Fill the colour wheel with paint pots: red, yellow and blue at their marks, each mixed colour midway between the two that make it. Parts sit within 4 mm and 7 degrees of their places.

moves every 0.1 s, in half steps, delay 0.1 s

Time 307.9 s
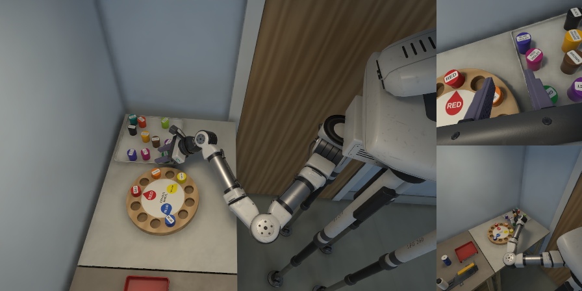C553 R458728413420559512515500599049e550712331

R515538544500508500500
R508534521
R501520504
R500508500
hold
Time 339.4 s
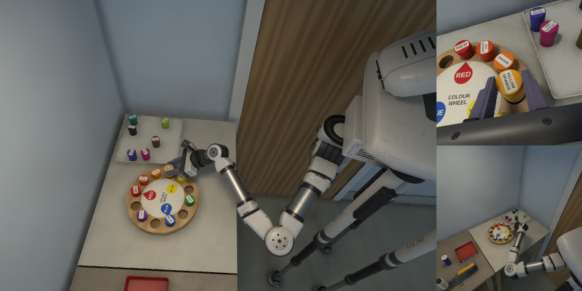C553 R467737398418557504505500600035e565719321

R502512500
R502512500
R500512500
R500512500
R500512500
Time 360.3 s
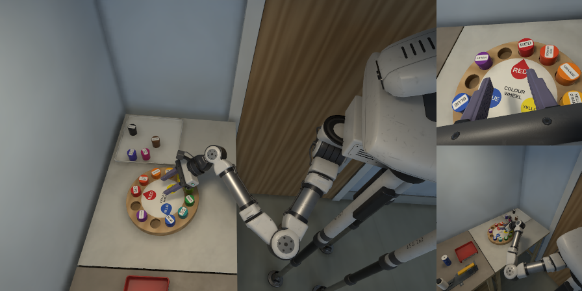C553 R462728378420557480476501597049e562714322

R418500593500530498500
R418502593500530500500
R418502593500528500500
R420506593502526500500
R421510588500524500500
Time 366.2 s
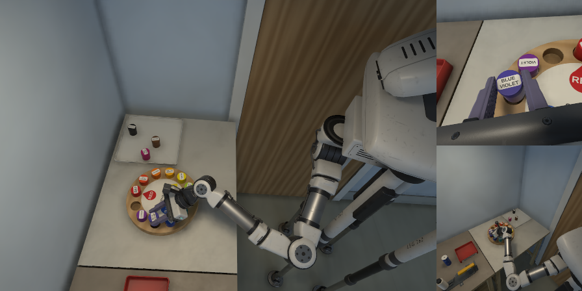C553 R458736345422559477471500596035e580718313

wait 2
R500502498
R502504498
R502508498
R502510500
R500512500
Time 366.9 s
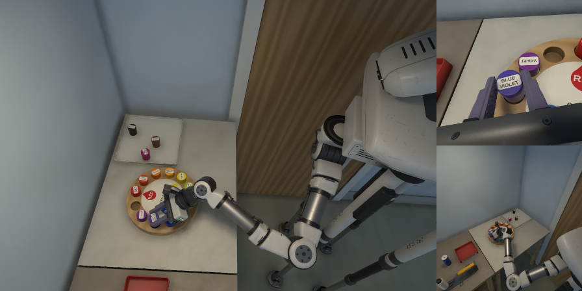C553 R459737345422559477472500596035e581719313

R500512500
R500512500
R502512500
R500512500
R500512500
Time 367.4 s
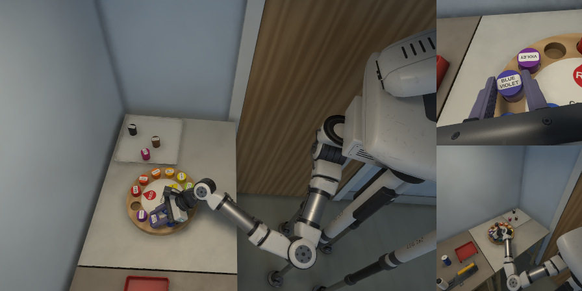C553 R459740345422559477471500596035e581720313

R500512500
R500510500500500500510
R500506500500500500507
hold
hold
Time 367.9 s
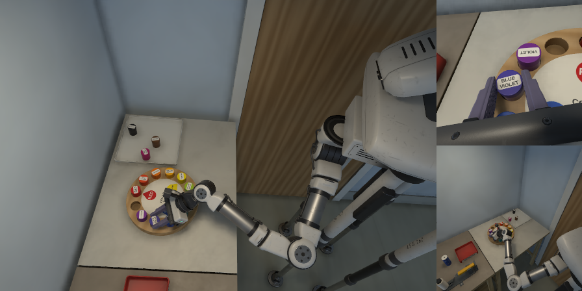C553 R459742345422559477471500596035e581721314

hold
hold
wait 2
R500484500
R498464502
R496446519500502500500
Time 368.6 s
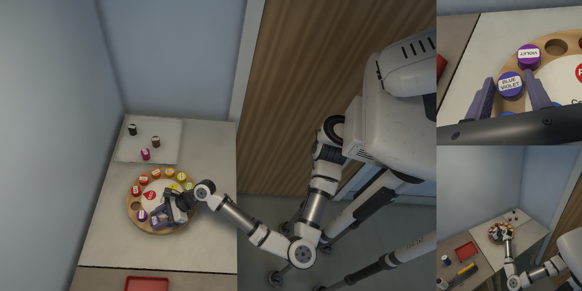C553 R459739345422559477471500596042e581720313

R489442541500506500507
R481448569500510500500
R473464593500514500500
R470478608500518502500
R470488612500520502500
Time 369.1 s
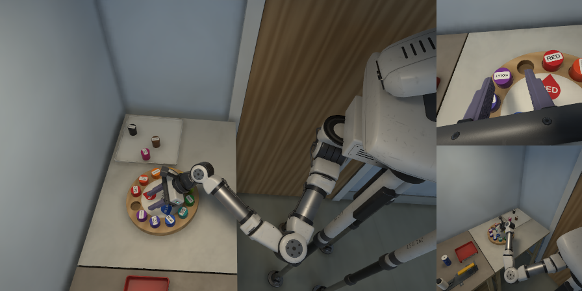C553 R454728363420558485481500598049e569713317

R470494612500522502500
R470496612500522502500
R470500612500524502500
R470500612500524502500
R470502612500522502500
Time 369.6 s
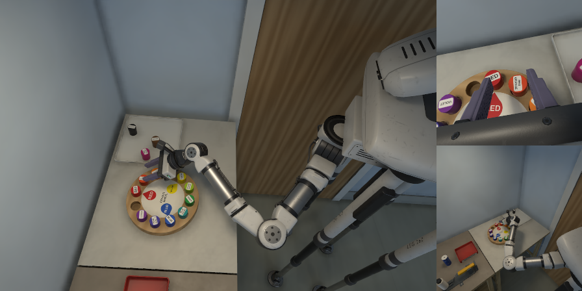C553 R446727392418557501501500600049e554712327

R472504611500522502500
R474510607500520502500
R476516596500516502500
R479524579500512502500
R485528562500508500500
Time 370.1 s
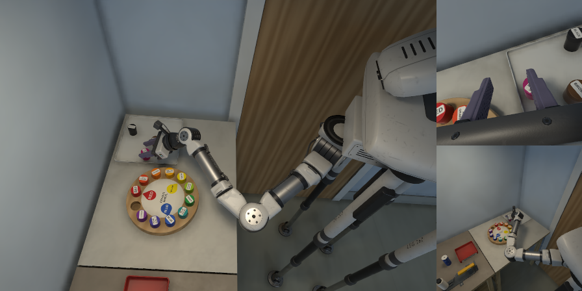C553 R440730418418556513516500599049e542711340

R491528538500504500500
R496526519
R499518504
R500506502500502500500
hold
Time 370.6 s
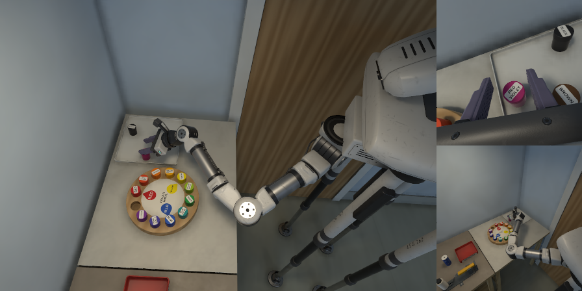C553 R438736423419556515518500598049e541714343

hold
R500520500
R500542500
R500550500
R500540498
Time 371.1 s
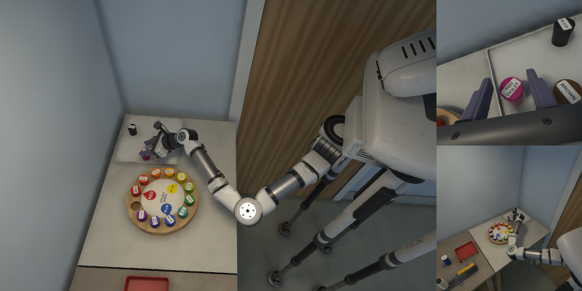C553 R438742423419557516519500598049e542717344

R500522498
hold
hold
R500500500500500500480
hold
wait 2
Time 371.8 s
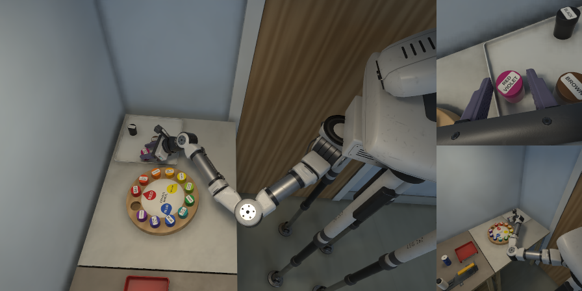C553 R438745423419556515519500598047e542718344

hold
hold
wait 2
R500484500500500500490
R500464500
R499438496
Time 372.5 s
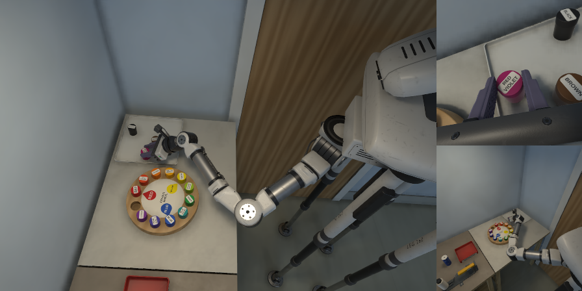C553 R438742423419556515519500598036e542717344

R499424486500496500500
R500424455500492500500
R500436425500486500500
R499456398500478500500
R499474388500472500500
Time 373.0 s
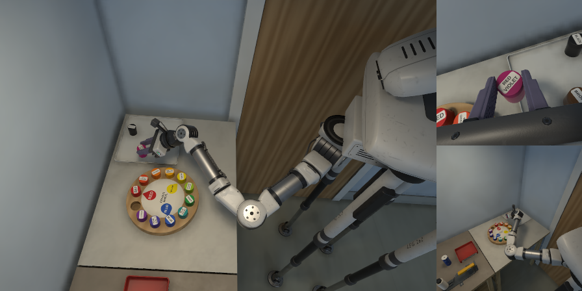C553 R438725409418556508509500600035e543709337

R500488384500468500500
R500496382500466500500
R502502382498468500500
R502508384498468500500
R501514390500472500500
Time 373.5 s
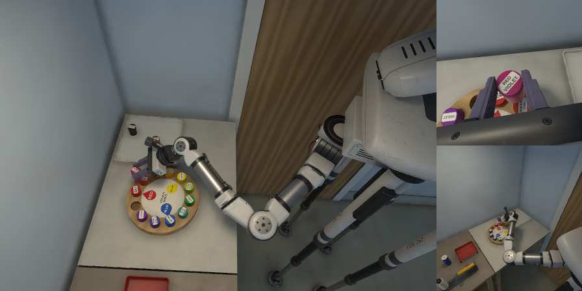C553 R438724379419556484481500598035e551709329

R501522400500476500500
R501532422500484500500
R500540447500490500500
R499540474
R500532492
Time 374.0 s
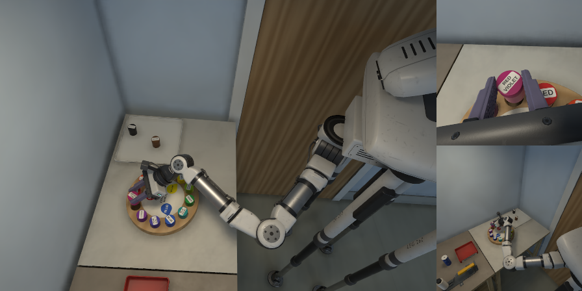C553 R438733361422557474468500595035e557714325

R502518500
hold
hold
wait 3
R498504500
R498508502
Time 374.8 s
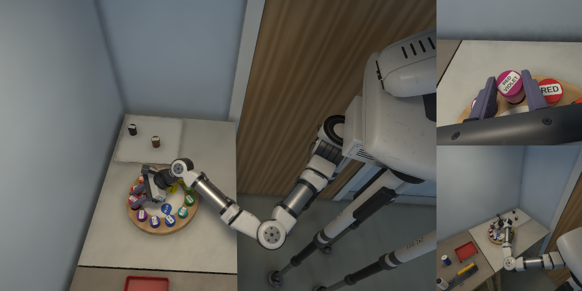C553 R438735361422557474468500595035e557715325

R498512502
R500512500
R500512500
R500512500
R500512500
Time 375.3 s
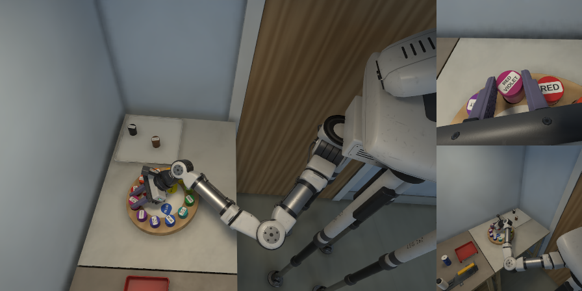C553 R438738362422557474468500595035e557716326

R500514500
R500514500
R500512500
R500510502
R500510502500500500510
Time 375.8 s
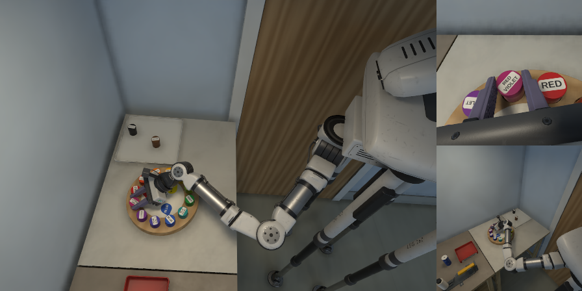C553 R438741361422557474468500595035e558718326

R500506502500500500507
hold
R500500500
hold
hold
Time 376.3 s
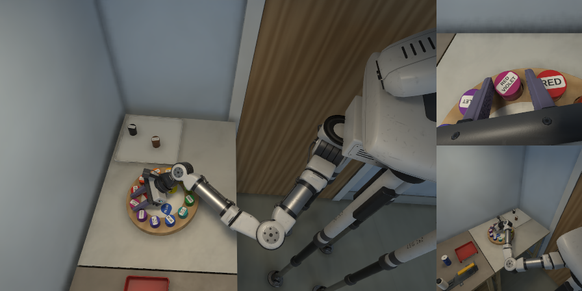C553 R438742362422557474468500595042e558718326

hold
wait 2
R500482500
R502460500
R511432502
R523418504500500500537
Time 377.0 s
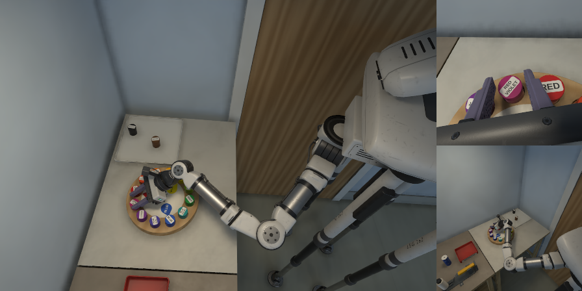C553 R439735362422557474468500595042e557715325

R548414507
R573420510
R590434515
R595450516
R586464514
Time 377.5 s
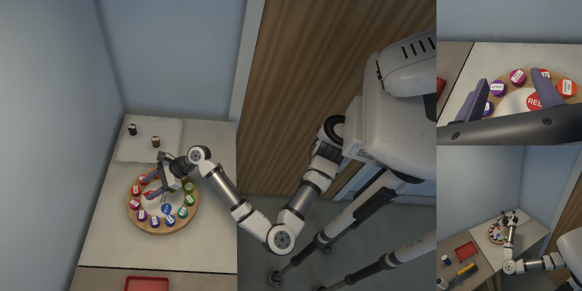C553 R457716365421556474469500595075e564709318

R573474510
R554484508
R538492507
R519498504
R506500501
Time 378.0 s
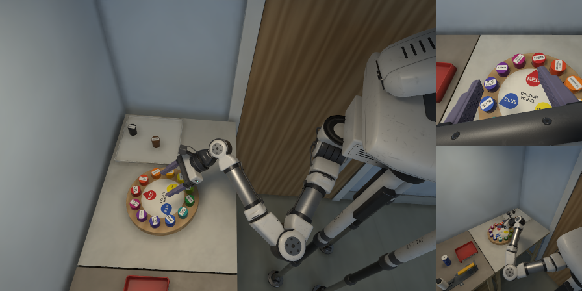C553 R470712367422556474469500595079e569709315

hold
hold
hold
hold
hold
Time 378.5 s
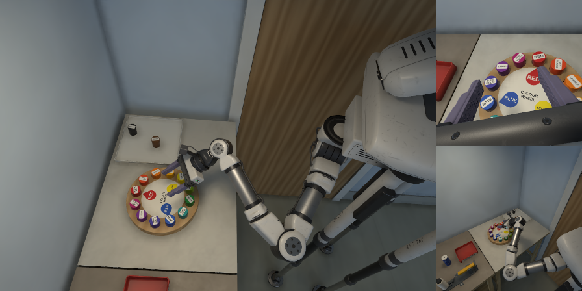C553 R470712367422556474468500595079e569709315

hold
hold
hold
hold
hold
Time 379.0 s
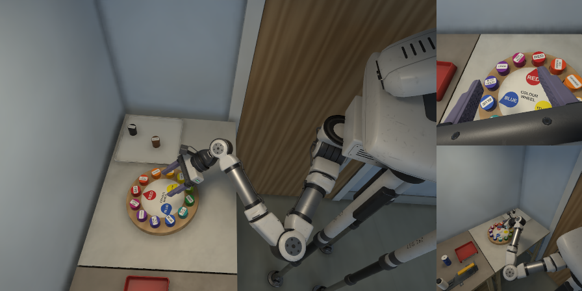C553 R470712367422556474468500595079e569709315

done
